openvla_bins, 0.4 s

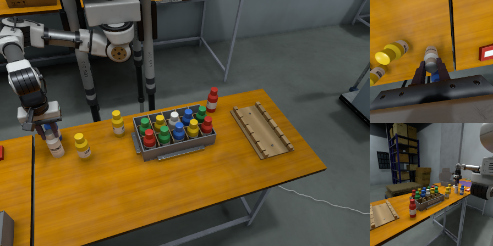R -447 38 902, -6 68 73, -94 21 -27, 27. Base. Camera 824, 6 -68 -73

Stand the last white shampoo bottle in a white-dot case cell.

142 93 97 128 128 128 50 128 128 128
